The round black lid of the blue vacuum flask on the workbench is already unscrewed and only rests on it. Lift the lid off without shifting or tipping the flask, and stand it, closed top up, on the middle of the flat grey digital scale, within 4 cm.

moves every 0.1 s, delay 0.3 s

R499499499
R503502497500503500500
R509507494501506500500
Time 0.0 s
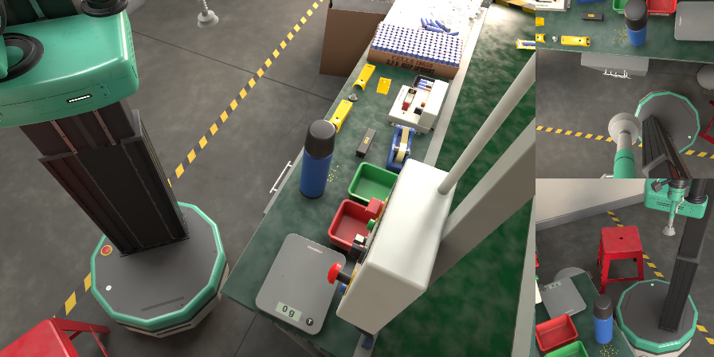C556 R463607418514599507471511405040e394494383

R518514491501511500500
R526518489502515501500
R530521487502517501500
R531522486502518500500
R531522485502518500500
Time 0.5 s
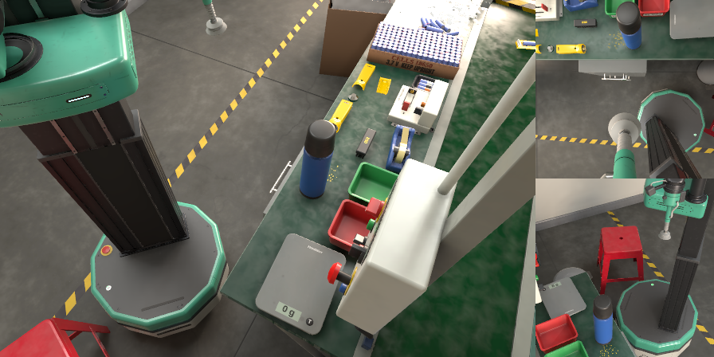C556 R468611416515599506460512409040e398495384

R531521485502518500500
R532522485501518500500
R533523486501518499500
R534524486502518499500
R535523485502518500500
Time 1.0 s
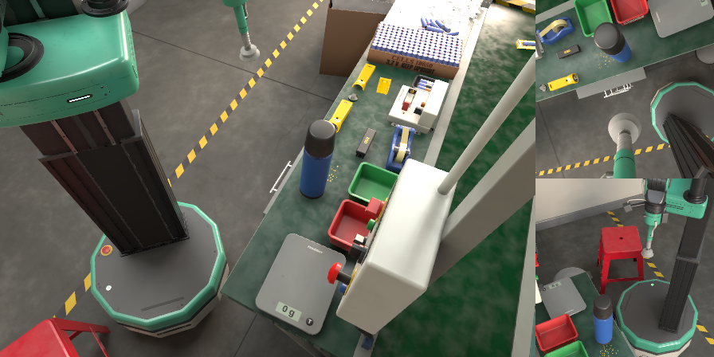C556 R485622409514599505433513427040e415502387

R535524484502518500500
R535525484502518499500
R535526485502518499500
R535526485502518499500
R533526486502516499500
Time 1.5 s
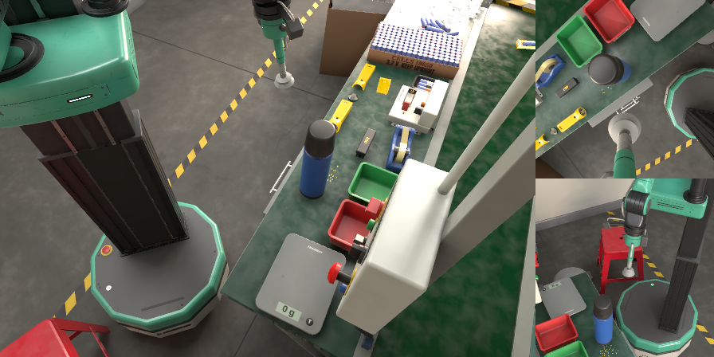C556 R504636402514599503413514453040e432515388

R529525487502514499500
R522520490502512499500
R514515493501509499500
R507508497
hold
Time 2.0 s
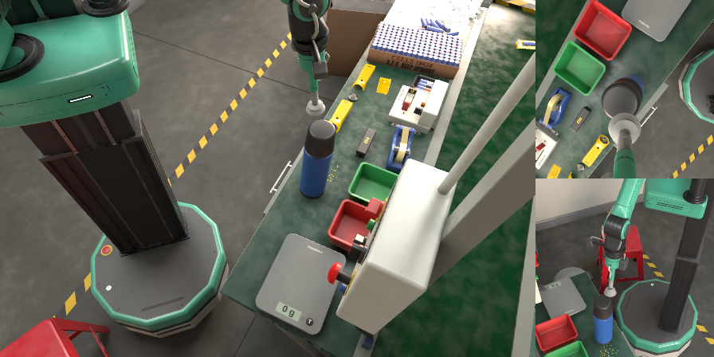C556 R522649396515599502403515481040e447532386

R499499500500500500500
hold
hold
hold
hold
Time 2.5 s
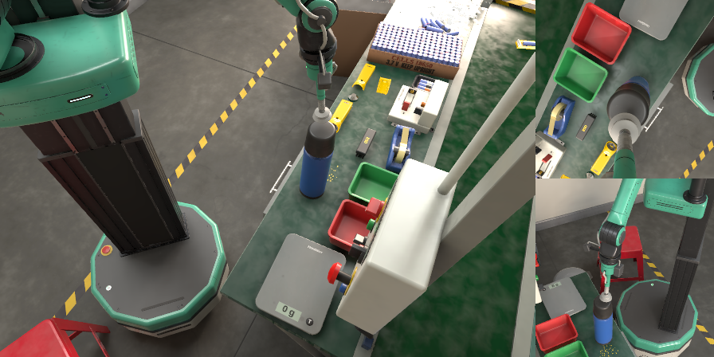C556 R525653395515599502402515487040e450538385

R499499499
R498498499
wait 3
R498501492500502500500
R497504487
R499510489501502500500
R500516495
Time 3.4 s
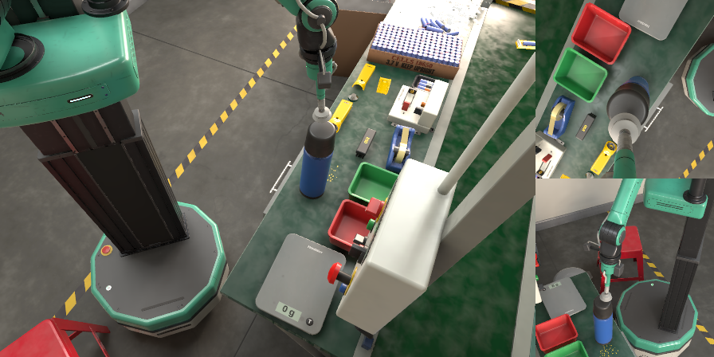C556 R525652395515599502402515487040e450538385

R501516498
R502512500
R502509500
R502508500
hold
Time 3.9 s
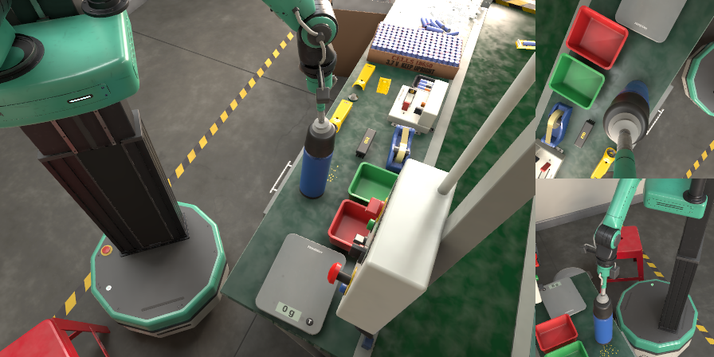C556 R525658391515599502402515490040e451541383

R499502499
hold
R498501499500500499460
hold
hold
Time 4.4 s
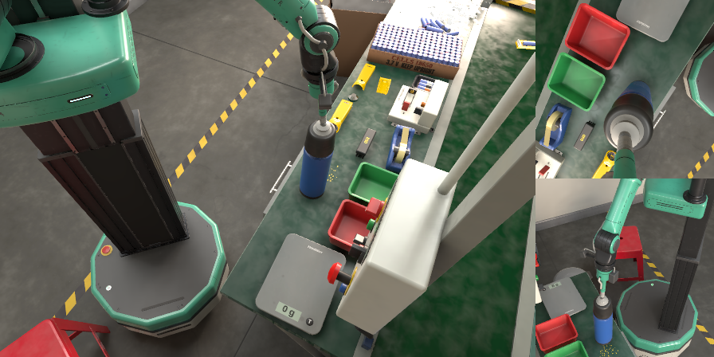C556 R527661391515599502402515490040e453545383

hold
hold
hold
R503500500500500500500
hold
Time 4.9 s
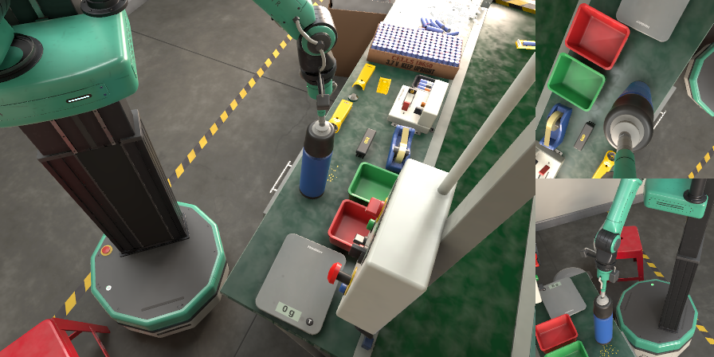C556 R526662391516599502402516490000e453545383

hold
hold
hold
hold
R503500499
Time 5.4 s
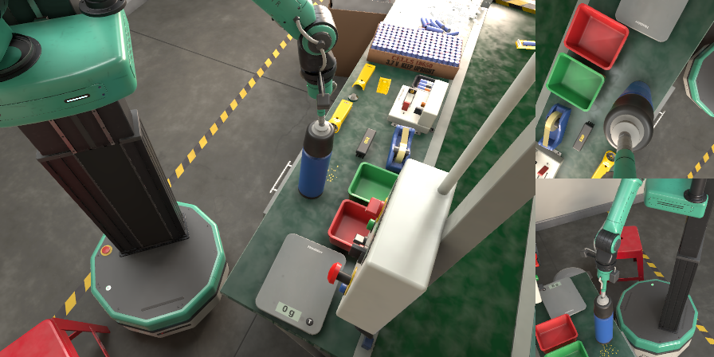C556 R526662391515599502402515490000e453546384

R504501499
R504501499
hold
hold
R502499499
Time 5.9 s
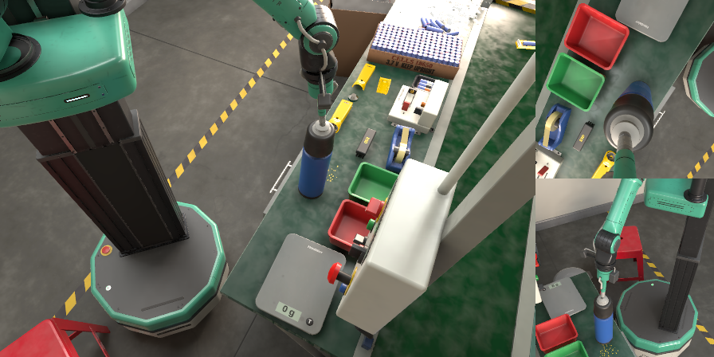C556 R526662391515599502402515490000e453546384

R502497499
R503492500
R503487500
R502482500
R500481499500500500500
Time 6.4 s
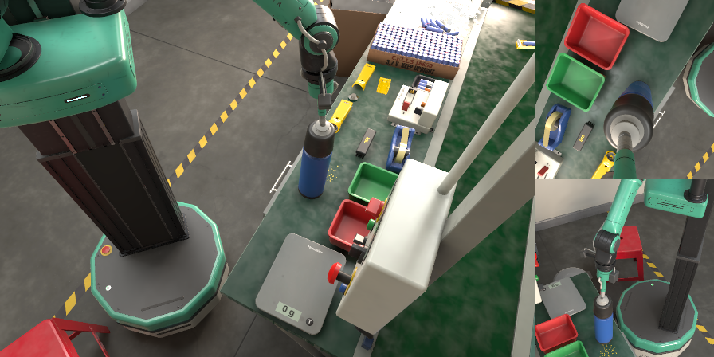C556 R526661391515599502402515490000e453546383

R500483499
R501481499
R501480499
R500480497
R498481484500503500500
